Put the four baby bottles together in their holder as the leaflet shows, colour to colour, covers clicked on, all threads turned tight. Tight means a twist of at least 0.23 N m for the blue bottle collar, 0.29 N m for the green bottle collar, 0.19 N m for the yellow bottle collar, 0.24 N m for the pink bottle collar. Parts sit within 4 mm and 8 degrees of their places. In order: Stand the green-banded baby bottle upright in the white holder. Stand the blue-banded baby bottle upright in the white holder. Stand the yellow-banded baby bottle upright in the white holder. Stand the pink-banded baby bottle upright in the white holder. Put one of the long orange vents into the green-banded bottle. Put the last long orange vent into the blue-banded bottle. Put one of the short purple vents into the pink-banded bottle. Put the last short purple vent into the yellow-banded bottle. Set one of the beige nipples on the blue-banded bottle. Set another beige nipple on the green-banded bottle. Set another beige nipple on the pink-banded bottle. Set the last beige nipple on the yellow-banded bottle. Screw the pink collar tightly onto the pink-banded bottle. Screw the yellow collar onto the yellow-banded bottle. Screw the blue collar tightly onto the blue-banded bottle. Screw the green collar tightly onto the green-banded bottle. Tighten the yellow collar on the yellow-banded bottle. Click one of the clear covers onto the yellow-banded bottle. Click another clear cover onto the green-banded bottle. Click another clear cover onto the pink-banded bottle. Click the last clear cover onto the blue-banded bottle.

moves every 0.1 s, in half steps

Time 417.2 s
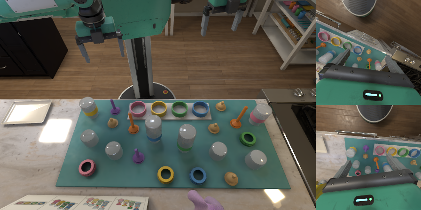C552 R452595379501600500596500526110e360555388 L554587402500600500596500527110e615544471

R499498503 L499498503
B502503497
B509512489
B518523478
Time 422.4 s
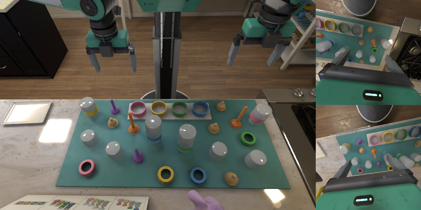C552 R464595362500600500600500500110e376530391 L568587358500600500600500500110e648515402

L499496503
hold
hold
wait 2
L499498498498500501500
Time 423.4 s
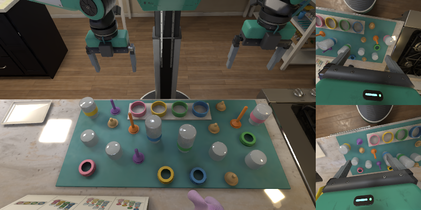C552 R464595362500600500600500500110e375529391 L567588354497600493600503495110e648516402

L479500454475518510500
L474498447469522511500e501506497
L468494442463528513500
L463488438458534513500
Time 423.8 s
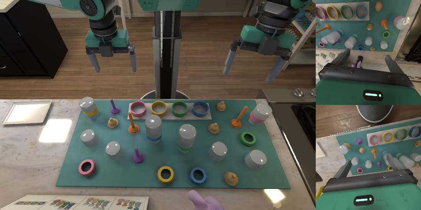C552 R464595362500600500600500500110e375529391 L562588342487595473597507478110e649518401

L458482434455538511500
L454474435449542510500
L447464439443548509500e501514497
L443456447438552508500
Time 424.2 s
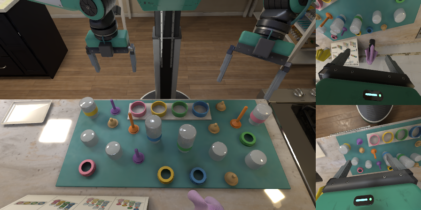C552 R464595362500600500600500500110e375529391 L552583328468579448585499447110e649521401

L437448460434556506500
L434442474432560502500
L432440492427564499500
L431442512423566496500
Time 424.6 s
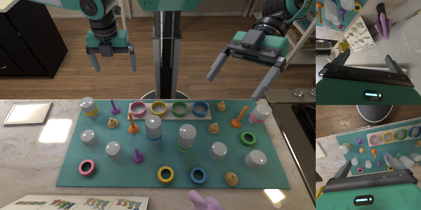C552 R464595362500600500600500500110e375529391 L539571320441549435555465424110e650527401

L432446536421570493500
L435452558418572490500
L439462577418572490500
L444476593417572488500e498522494
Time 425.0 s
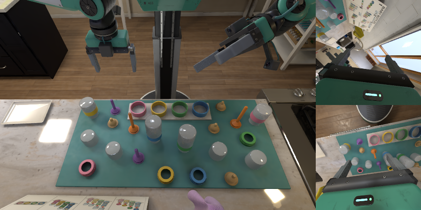C552 R464595362500600500600500500110e375529391 L526563328417524450517424437110e650531401

L453488606419572487500e494524492
L465504613422572485500e494528492
L478518614424572484500e493524490
L490532610424572481500e492522488
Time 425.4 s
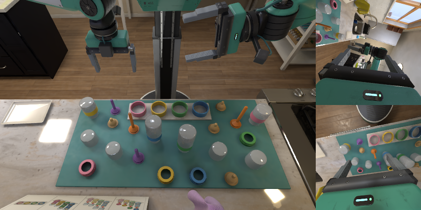C552 R464595362500600500600500500110e375529391 L516562353402518493482402499110e650536400

L503546601426570480500e490522485
Re503502498 L516562588429568478500e488524486
Re503500498 L528568570434566477500e488520486
Re501502497 L540574555437564475500e488520486
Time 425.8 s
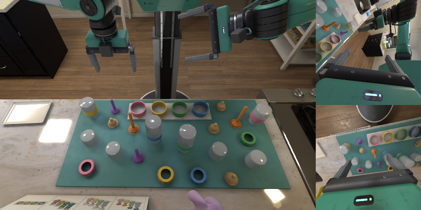C552 R464595362500600500600500500110e375529391 L518575372413541526480421558110e648540398

L549574537439560471500e487522487
L554574519444554470500e487518487
L560572503447550468500e491516489
L561560490452546467500e488518489
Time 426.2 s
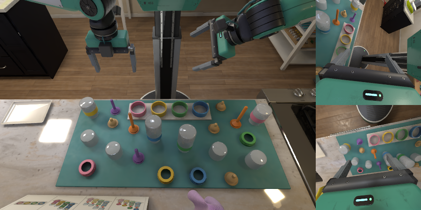C552 R464595362500600500600500500110e375530391 L530591376439572533497456590110e647544396

L561552480456542467500e488516489
L560544471460538466500e491516489
L559536465464532469500e489516491
L556526465468526471500e494510494
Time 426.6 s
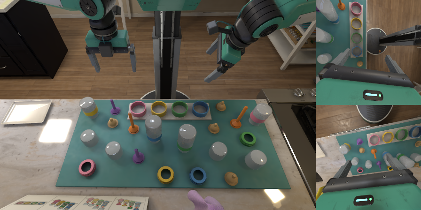C552 R464595362500600500600500500110e375530391 L543601370468592523517482597110e645548395

L550518467471522471500e493506493
L544512468475520473500e489510491
L538506470479516476500e493512493
L533502473482512481500e495512496
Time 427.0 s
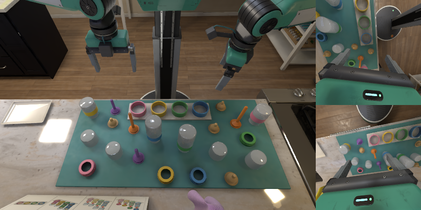C552 R464595362500600500600500500110e375530391 L553605363489599508529495596110e644550394

L527500479484510484500e495506496
L522500485489506488500e495502496
L513498491494504492500e495504496
L507498496497502495500
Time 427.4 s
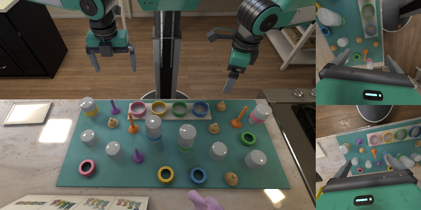C552 R464595362500600499600500500110e375530391 L558605359499600501534499594110e644550394

hold
hold
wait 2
L501498504
L502496506
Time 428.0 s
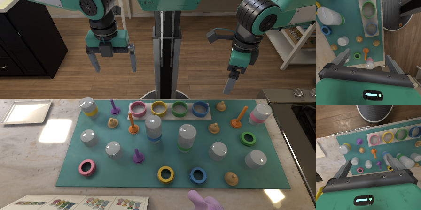C552 R464595362500600500600500500110e375530391 L558605359500600500534500594110e644551394

hold
hold
R501500502
R505504497500506500500
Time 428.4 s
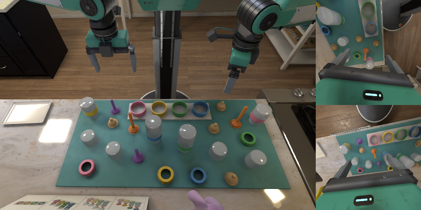C552 R464595362500600500600500499110e375530391 L559604359500600500534500594110e644550394

R512510489500514500500
R521518481500524500500e527500475
R527524475500530500500e530504470
R529526471498534501500
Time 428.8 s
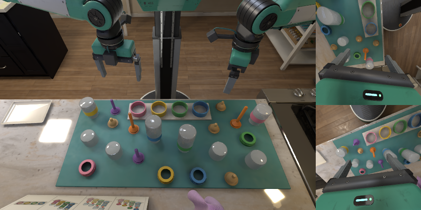C552 R469600357500600500598500481110e380530387 L559604359500600500534500594110e644551394

R532526472498536501474
R530528473500536500500
R529528471499536498500
R529526471499534498500
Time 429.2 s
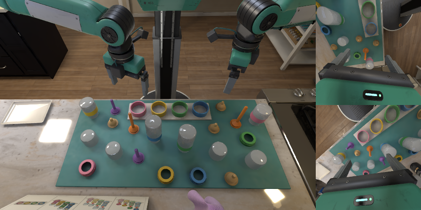C552 R476606351500600500589500455098e387534381 L559605359500600500534500594110e644550394

R530526470500534500500
R530528470498536501500
R532528472497536499500
R530528473499536498500
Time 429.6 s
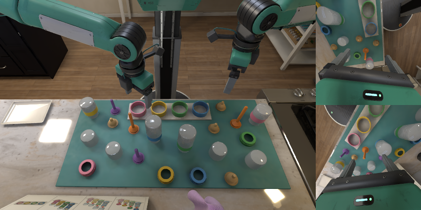C552 R483612344500600500574500433084e395538375 L559605359500600500534500594110e644550394

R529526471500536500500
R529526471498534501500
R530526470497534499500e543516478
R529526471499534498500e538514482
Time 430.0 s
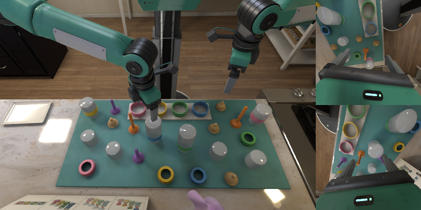C552 R489618338500600500556500417084e404542371 L559604359500600500534500594110e644550394

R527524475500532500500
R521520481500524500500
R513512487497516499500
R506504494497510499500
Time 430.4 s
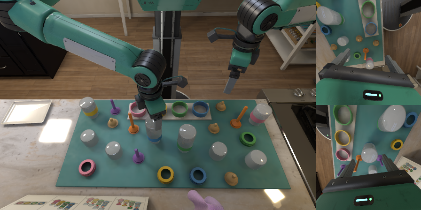C552 R494622333500600500539499408084e410545369 L559605359500600500534500594110e644550394

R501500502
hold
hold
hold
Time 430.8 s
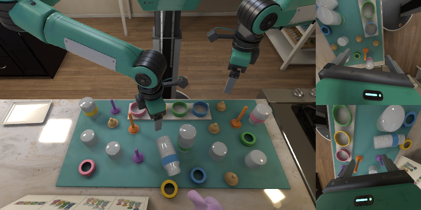C552 R494622333500600499538499407084e410545368 L559604359500600500534500594110e644550394

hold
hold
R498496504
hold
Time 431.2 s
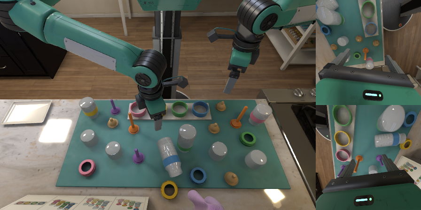C552 R494622333500600499538499407084e410545368 L559605359500600500534500594110e644550394

R497498502
hold
hold
R517498496500504500500
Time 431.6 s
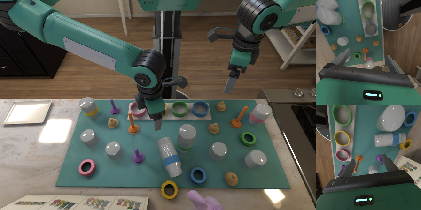C552 R494622333500600499538499407084e410545369 L559605359500600500534500594110e644550394

R540498488500510500500
R565498478500516500500
R584500470500522500500
R591498467500524500500
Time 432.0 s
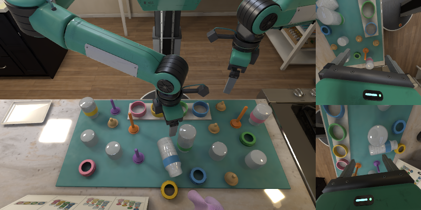C552 R510622328500600500525500403084e423547365 L559605359500600500534500594110e644550394

R586498471499522498500
R565498478497518499500
R543498485497512499500
R520498494499506498500
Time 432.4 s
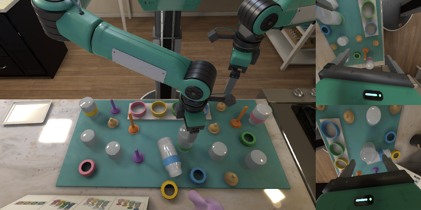C552 R523622323500600500513500401084e439548362 L559605359500600500534500594110e644550394

hold
hold
hold
hold
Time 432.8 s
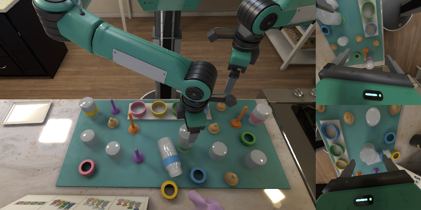C552 R523622323501600500513500401084e439549362 L559605359500600500534500594110e644550394

R499516503
R501536504
R501548504
R499548503
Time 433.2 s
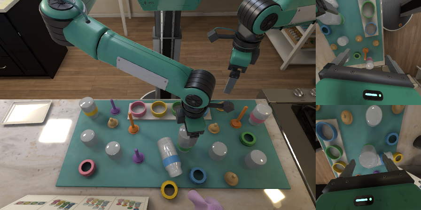C552 R524629323501600500513500401084e441552363 L559605359500600500534500594110e644550394

R498536504
R498520504
R497508502
hold
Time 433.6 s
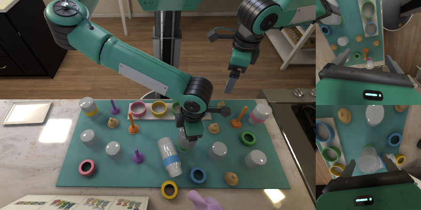C552 R523635323501600500513500401084e442556363 L559605359500600500534500594110e644550394

R498498501
R499498503498500501466
hold
hold
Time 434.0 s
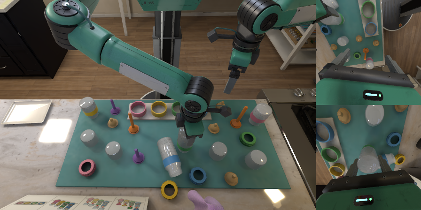C552 R524635323500600499513499401060e442555363 L559605359500600500534500594110e644550394

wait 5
R497496502
R496478505501500497500
R496460508500500493500 L497498502
R491454516500502483500 L492498503499498506500
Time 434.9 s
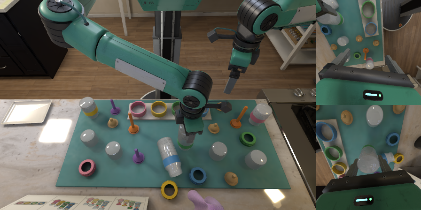C552 R523630324504600499513499401059e439553363 L559605359499600500534500594110e644550394

R487456523499502474500 L486496504500496514500
R483462528499502467500 L481496503501494523500
R482468531500504464500 L475496502501494531500
R483474533502504463500 L473496503502494535500
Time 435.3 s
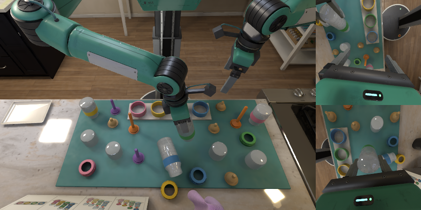C552 R520622330528596499510496401059e422554366 L555604359481598500529506595110e647553398

R483474533502502463500e420524532 L473496503503492537500
R483474533502502463500e421524536 L476496504505492535500
R483472533500502461500 L476494504505492535474
R482472531500502461500 L473492503505492535500
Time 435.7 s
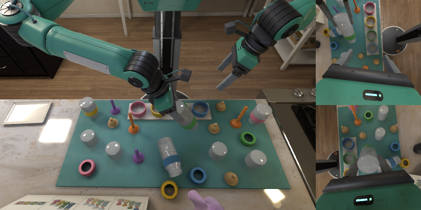C552 R516617336554584499507495400059e404559373 L550603359455589500521510597085e652556406

R481472532502502463500 L472492502505494535500
R481472532502502463500 L475492502505494535500
R482470531502502463500 L478490503505492535500
R482470531502502463500 L476490504506494534500
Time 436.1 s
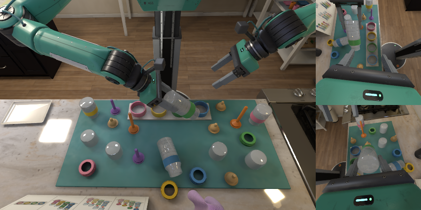C552 R512611342575566499504495400059e389567384 L544602359433575500513512598084e656561413

R481470532502502463500 L476490504507494536500e506518520
R481470532502500463500 L478492503507494536500
R481468532502500463500 L478490503507494536500
R481470532502502463500 L478490503507496536500
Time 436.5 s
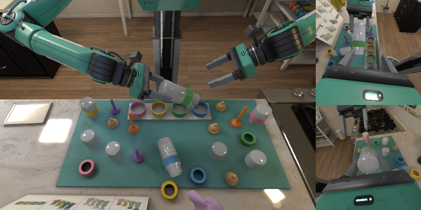C552 R508604349590544500502496400059e380576397 L540600359416554500506510599084e657565417

R481470532502502463500 L479488502507496536500
R481468532502500463500 L479488502507496536500
R479468533502500463500 L481488503507496536500
R478470532502500463500 L481490503509498535500
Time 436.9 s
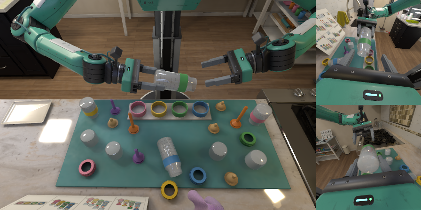C552 R503598355598518499500498400059e375587411 L536598359405530500502506600084e656574422

R481470529501500466500 L482488502509498535500
R486476522501500473500 L482488502508498533500
R490482517502498482500 L485490503507498532500e479550512
R495490511501498490500 L489490502505500525500
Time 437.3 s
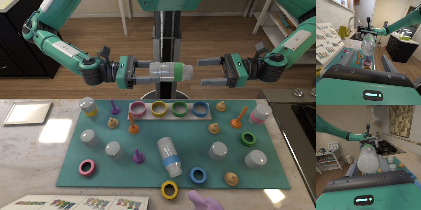C552 R500594359600501500500499400059e375595421 L532596359400509500500501600084e652585425

L493494500505500518500
L495496503502500511500
hold
hold
